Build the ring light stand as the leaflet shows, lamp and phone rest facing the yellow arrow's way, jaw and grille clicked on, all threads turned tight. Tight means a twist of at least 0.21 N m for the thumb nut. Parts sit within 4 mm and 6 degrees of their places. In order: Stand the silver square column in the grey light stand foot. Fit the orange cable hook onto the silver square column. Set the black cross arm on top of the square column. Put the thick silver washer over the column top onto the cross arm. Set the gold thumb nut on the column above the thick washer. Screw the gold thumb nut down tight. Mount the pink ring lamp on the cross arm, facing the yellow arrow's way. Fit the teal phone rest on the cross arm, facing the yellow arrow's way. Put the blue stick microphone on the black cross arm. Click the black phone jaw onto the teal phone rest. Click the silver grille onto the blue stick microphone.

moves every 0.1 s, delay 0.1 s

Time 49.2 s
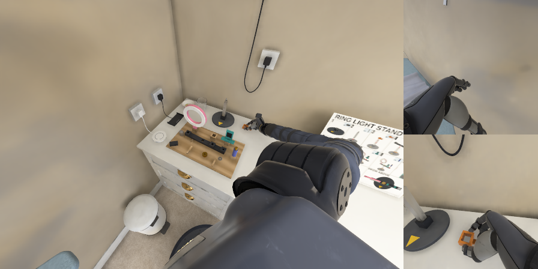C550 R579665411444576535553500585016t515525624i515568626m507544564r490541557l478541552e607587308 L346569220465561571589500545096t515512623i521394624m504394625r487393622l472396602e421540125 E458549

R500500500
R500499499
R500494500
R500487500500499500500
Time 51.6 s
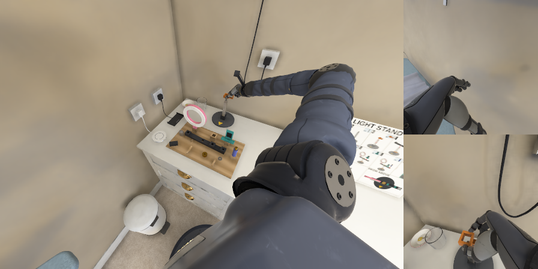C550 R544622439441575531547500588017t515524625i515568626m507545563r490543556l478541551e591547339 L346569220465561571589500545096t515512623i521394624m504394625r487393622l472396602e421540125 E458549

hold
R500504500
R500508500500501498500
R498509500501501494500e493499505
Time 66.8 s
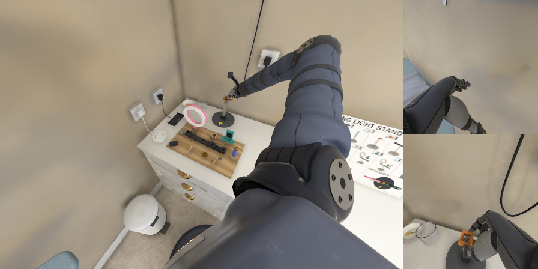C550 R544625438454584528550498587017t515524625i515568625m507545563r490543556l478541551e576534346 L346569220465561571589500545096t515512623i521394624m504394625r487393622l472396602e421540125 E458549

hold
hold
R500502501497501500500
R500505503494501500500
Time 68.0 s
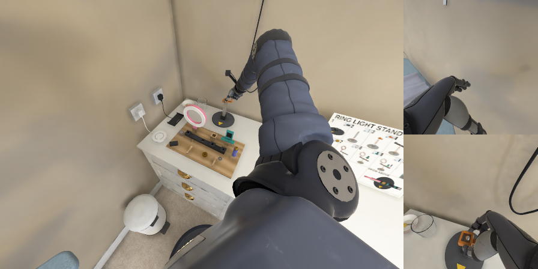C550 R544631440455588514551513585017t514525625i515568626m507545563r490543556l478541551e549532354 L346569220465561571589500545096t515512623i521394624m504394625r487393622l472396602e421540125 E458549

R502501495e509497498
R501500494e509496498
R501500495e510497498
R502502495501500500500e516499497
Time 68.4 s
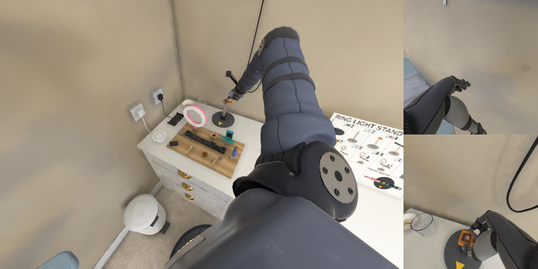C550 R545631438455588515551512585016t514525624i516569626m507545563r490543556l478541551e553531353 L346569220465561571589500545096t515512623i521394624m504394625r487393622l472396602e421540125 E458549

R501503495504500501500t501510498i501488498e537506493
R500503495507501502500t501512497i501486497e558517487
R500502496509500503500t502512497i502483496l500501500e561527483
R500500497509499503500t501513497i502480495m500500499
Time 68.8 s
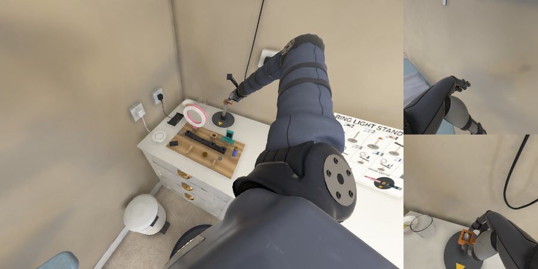C550 R545632437454587520552508585015t514527624i515570626m507545563r490543556l478541551e568534349 L346569220465561571589500545096t515512623i521394624m504394625r487393622l472396602e422540125 E458549

R500500498508496503500t502514496i503479494
R500500500506494502500t502515496i503479494
R500501501
R499501501501500501500t501516495i502480494
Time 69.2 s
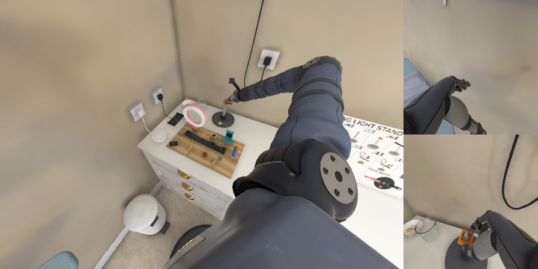C550 R545632437450582527547499588015t515526624i516569626m507545562r490543556l478542551e583545344 L346569220465561571589500545096t515512623i521394624m504394625r487393622l472396602e421540125 E458549

R499502502501502501500t500514496i501483495
R499502502501502500500t500509498i501488497l500500499
R499502501500501500500t500508498i501490498
Rt501508498m500500501l501500500
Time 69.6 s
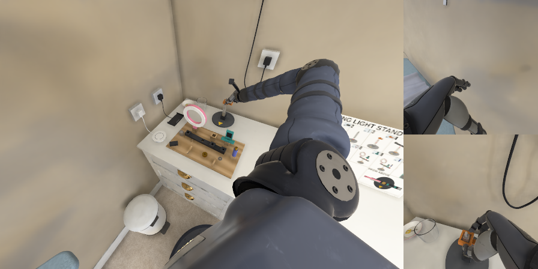C550 R545633438450582529549498587016t514525624i515568626m507545562r490543556l478542551e583547344 L346569220465561571589500545096t515512623i521394624m504394625r487393622l472396602e421540125 E458549

hold
R501499500
hold
R500501500
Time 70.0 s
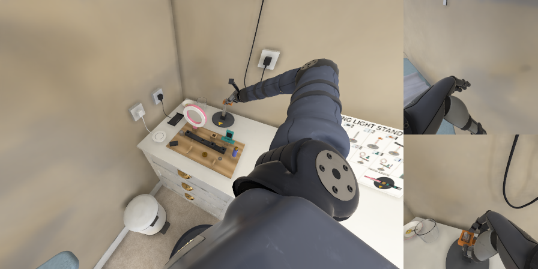C550 R545633438450582529549499587017t514525624i515568626m507545563r490543556l478542551e583546345 L346569220465561571589500545096t515512623i521394624m504394625r487393622l472396602e421540125 E458549

R499505500499501499500e491495504
R499508500498501499500e482491509
R499509500498500499500e477490511
R499507499e484495508
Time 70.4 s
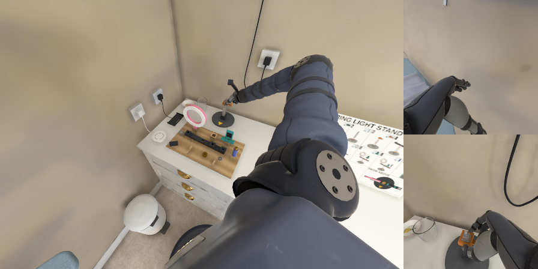C550 R544636438451582528550500587017t515525624i515568626m507545563r490543556l478542551e579545347 L346569220465561571589500545096t515512623i521394624m504394625r487393622l472396602e421540125 E458549

hold
R501501499
hold
hold
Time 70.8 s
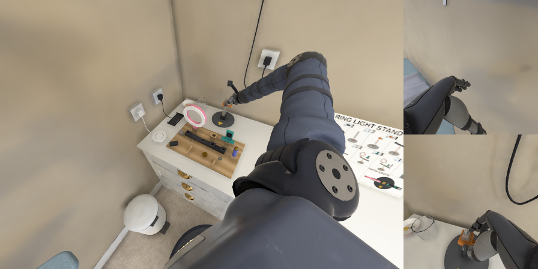C550 R545637438451583528550500587017t515525624i515568626m507545563r490543556l478542551e575543348 L346569220465561571589500545096t515512623i521394624m504394625r487393622l472396602e421540125 E458549

Rr500500501
R499500499500500499500
R500500499
hold
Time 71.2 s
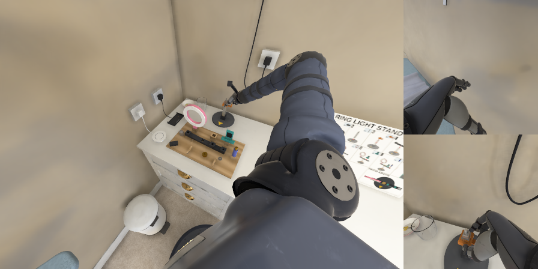C550 R545637438452583528550500587016t515525624i515568626m507545563r490543557l478542551e575543348 L346569220465561571589500545096t515512623i521394624m504394625r487393622l472396602e421540125 E458549

Rt501510498i502488497r500500499
Rt501509499i502490498
hold
hold
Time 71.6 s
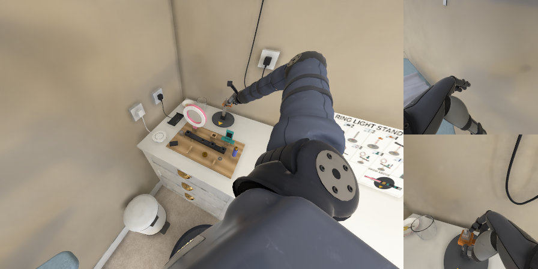C550 R545637438452583528550500587016t515525624i515568626m507545563r490543556l478542551e575543348 L346569220465561571589500545096t515512623i521394624m504394625r487393622l472396602e421540125 E458549

R500496499t500509498
R500492499
R499489500
R500488499e503491497
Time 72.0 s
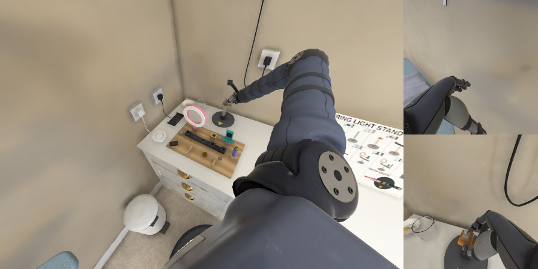C550 R545635437452583528550500587016t514525625i515568626m507545563r490543556l478542551e575542348 L346569220465561571589500545096t515512623i521394624m504394625r487393622l472396602e421540125 E458549

R500487499e504492497
R500488500e503492497
R500489500e501492498
R500488499e503492497
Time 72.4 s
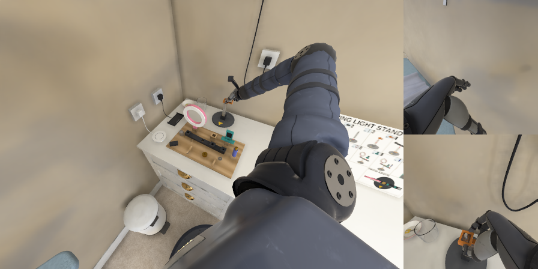C550 R545630437452583528550500587017t514525625i515568626m507545563r490543556l478542551e576538347 L346569220465561571589500545096t515512623i521394624m504394625r487393622l472396602e421540125 E458549

R500489499
R500491500
hold
R500498500
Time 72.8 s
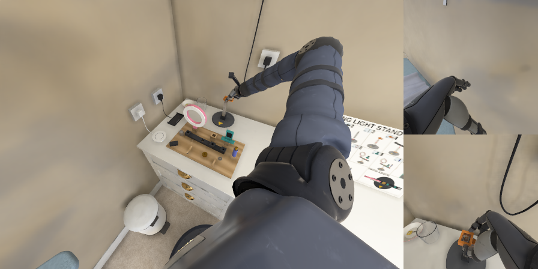C550 R545626437452583528550500587017t514525625i515568626m507545563r490543556l478542551e577535346 L346569220465561571589500545096t515512623i521394624m504394625r487393622l472396602e421540125 E458549

hold
hold
Rt502509498
hold
hold
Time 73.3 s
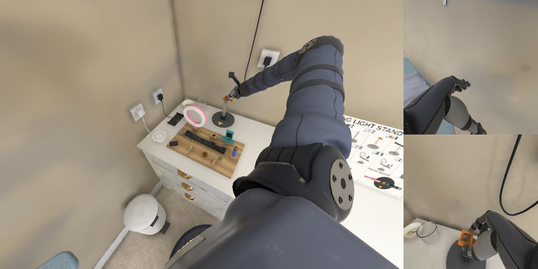C550 R545625437452583528550500587017t514525625i515568626m507545563r490543556l478542551e577534346 L346569220465561571589500545096t515512623i521394624m504394625r487393622l472396602e421540125 E458549

R499503500502501501500
R500506499504502501500e518520495
R501510499507502501500e524528491
R502511499509502502500
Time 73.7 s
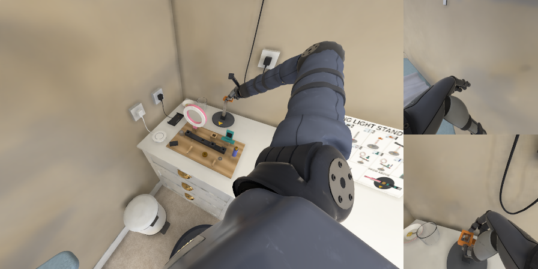C550 R545627437452582531551498586017t515525625i515568626m507545563r490543556l478542551e581538345 L346569220465561571589500545096t515512623i521394624m504394625r487393622l472396602e422540125 E458549

R503508499508502502500t501510498i501489497
R502508499505502501500t500512497i501488497
R499505501t500510498i501490498m500500499
R499504500t500509498i501491498
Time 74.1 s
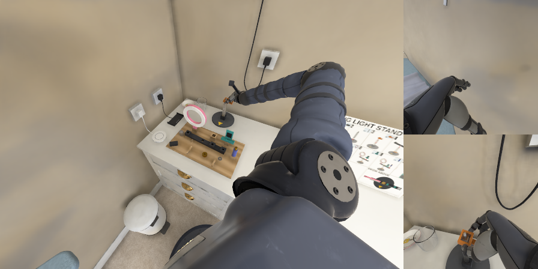C550 R545631437451577541553489584017t516525625i515568626m507545563r490543556l478542551e586548342 L346569220465561571589500545096t515512623i521394624m504394625r487393622l472396602e421540125 E458549

R499502502m499500500
R500500503t500509498m500500501
R499499504
R499499504
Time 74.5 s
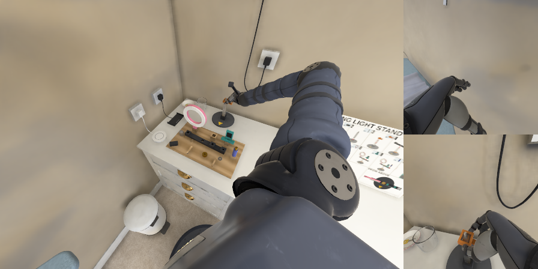C550 R545632438451577541554489584017t515525624i515568626m506545563r490543556l478542551e585548344 L346569220465561571589500545096t515512623i521394624m504394625r487393622l472396602e421540125 E458549

R499499503
hold
hold
R500498499
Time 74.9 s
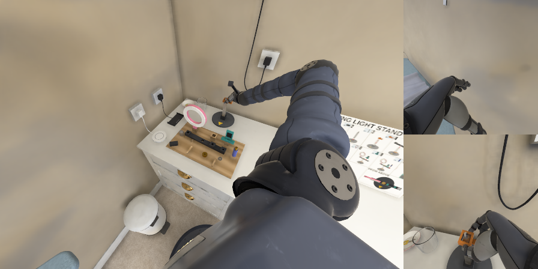C550 R545631439451577541554489584017t515524624i515568626m507545564r490543556l478542551e583547344 L346569220465561571589500545096t515512623i521394624m504394625r487393622l472396602e421540125 E458549

R500496498
R501494497
R500495497
R500497498
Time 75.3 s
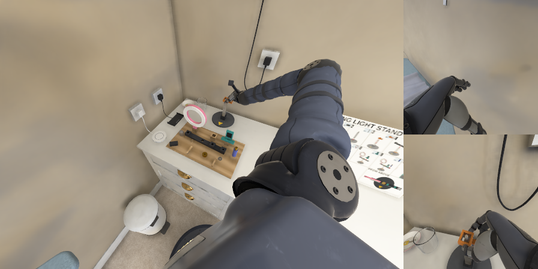C550 R545630438451577541554489584017t515524624i515568626m507545564r490543556l478542551e585546343 L346569220465561571589500545096t515512623i521394624m504394625r487393622l472396602e421540125 E458549

hold
hold
hold
hold
hold
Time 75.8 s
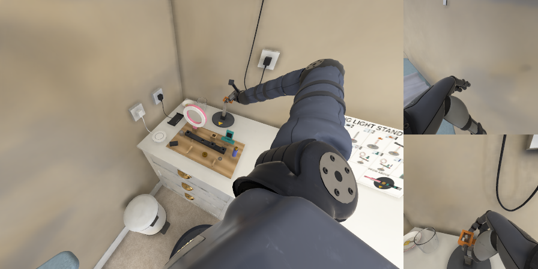C550 R545629438451577541554489584017t515524624i515568626m507545564r490543556l478542551e585546343 L346569220465561571589500545096t515512623i521394624m504394625r487393622l472396602e421540125 E458549

R500495499
R500491500
R500488500
R500486500e507497495
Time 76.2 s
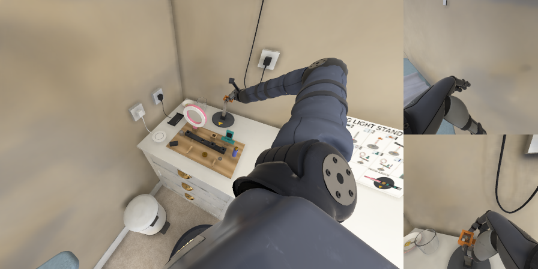C550 R545626438451577541554489584017t515524624i515568626m507545564r490543556l478542551e586545342 L346569220465561571589500545096t515512623i521394624m504394625r487393622l472396602e421540125 E458549

R500485500e509498493
R499486498e508498494
R496486494e511501492
R494484490e516506488
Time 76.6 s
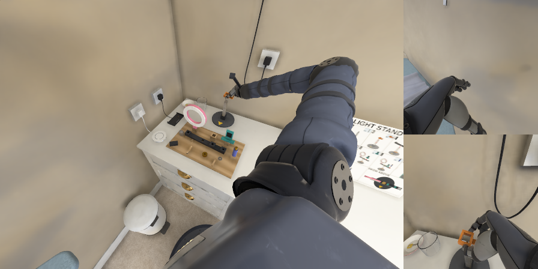C550 R544620437451577541554489584017t515524624i515568626m507545564r490543556l478542551e590544340 L346569220465561571589500545096t515512623i521394624m504394625r487393622l472396602e421540125 E458549

R493484486e521517483
R492485485e526543478
R491488487t500511498i502488497e519547481
R493492490t500513497i502487496e509530488
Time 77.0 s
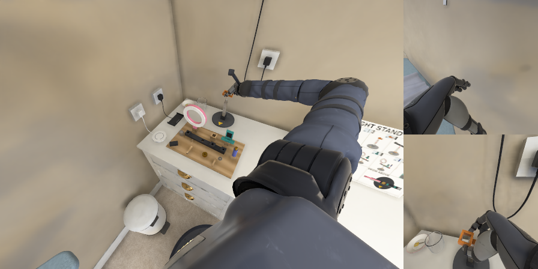C550 R541613431451577541554490584017t515524624i515568626m507545564r490543556l478542551e599554332 L346569220465561571589500545096t515512623i521394624m504394625r487393622l472396602e421540125 E458549

R497495495t500511498i502489497m500500499e504513494
Rt500509498i501491498e501505498
Rt501509498
R500499500
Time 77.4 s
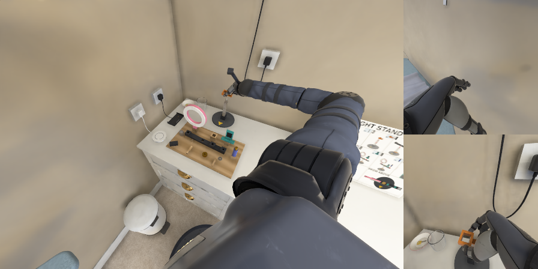C550 R540611429451577541554489584017t514524624i515568625m507545563r490543556l478542551e602562329 L346569220465561571589500545096t515512623i521394624m504394625r487393622l472396602e421540125 E458549

Rm500500501
R502500501499500500500
R505498503498502500500e500505499
R509494504497503499500e500511498
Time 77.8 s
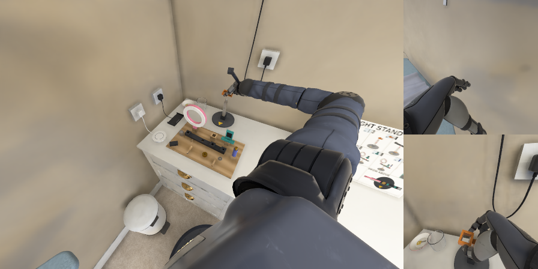C550 R540611430451577541554490584017t514524624i515568626m507545563r490543556l478542551e601562329 L346569220465561571589500545096t515512623i521394624m504394625r487393622l472396602e421540125 E458549

R512494505496504499500e499517497
R512495505496504499500e497522497
R509497504495502500500e494524499
R504499502494501500500e491529499
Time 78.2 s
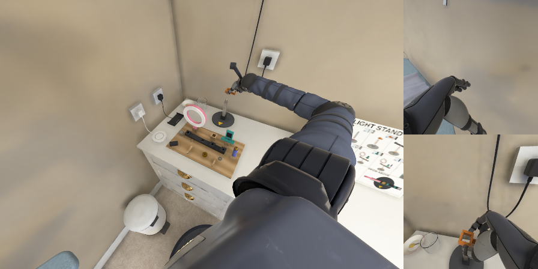C550 R545609432455581538558494581017t514524624i515568626m507545564r490543556l478542551e601569328 L346569220465561571589500545096t515512623i521394624m504394625r487393622l472396602e421540125 E458549

R498500500494499499500e486533501
R492501498495497499500e483531502
R488501497495495499500e482526503
R487501497496495499500e483519505
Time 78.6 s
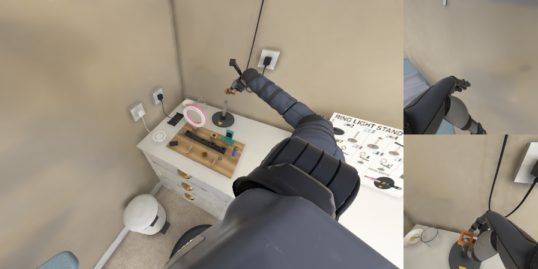C550 R544609431454584530556501583017t514524624i515568626m507545564r490543556l478542551e595582328 L346569220465561571589500545096t515512623i521394624m504394625r487393622l472396602e421540125 E458549

R489500497497496499500e488512503
R494500498e494506502
hold
R500500500
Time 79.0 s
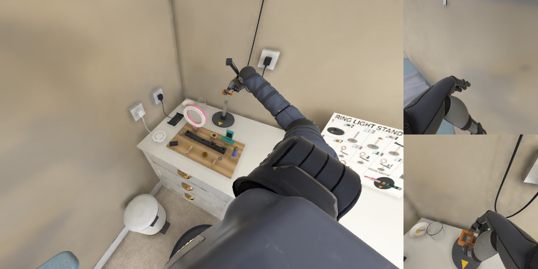C550 R540609430454586524552504585017t514524624i515568626m507545564r490543556l478542551e590588329 L346569220465561571589500545096t515512623i521394624m504394625r487393622l472396602e421540125 E458549

hold
hold
R501500503
R504502507
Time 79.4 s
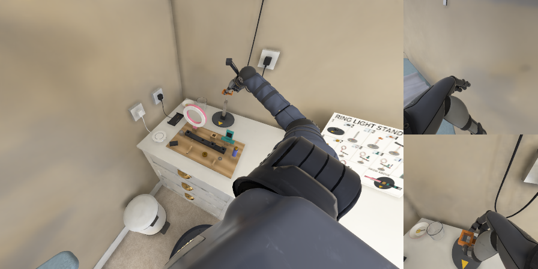C550 R540609430454585524552504585017t514524624i515568626m507545564r490543556l478542551e590588330 L346569220465561571589500545096t515512623i521394624m504394625r487393622l472396602e421540125 E458549

R509509514500499501500
R512517519
R510521517t502510498i502490498
R506522511t502512497i502488497
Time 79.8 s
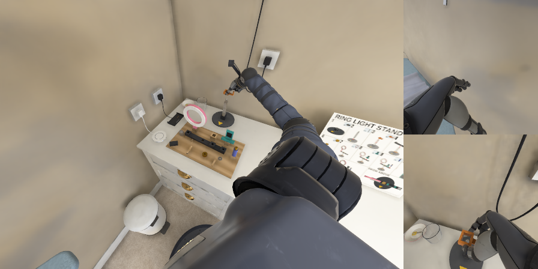C550 R544615437453585523551505586017t514524624i515568626m507545564r490543556l478542551e587588331 L346569220465561571589500545096t515512623i521394624m504394625r487393622l472396602e421540125 E458549

R503518504t501514497i502486496m500500499
R501512500t500512498i501488497
R501506500t500509498i501491498
R500502500t501509498
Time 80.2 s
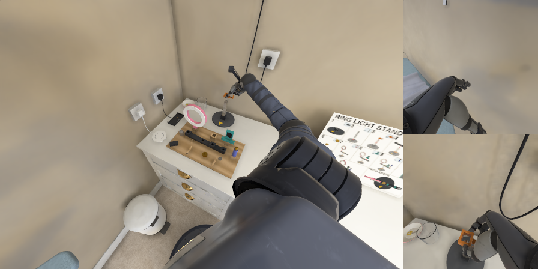C550 R545622439453585524551504586017t514524625i515568625m507545563r490543556l478542551e585591331 L346569220465561571589500545096t515512623i521394624m504394625r487393622l472396602e421540125 E458549

Rm500500501
hold
hold
R500503500499500499500
R499507501499501497500
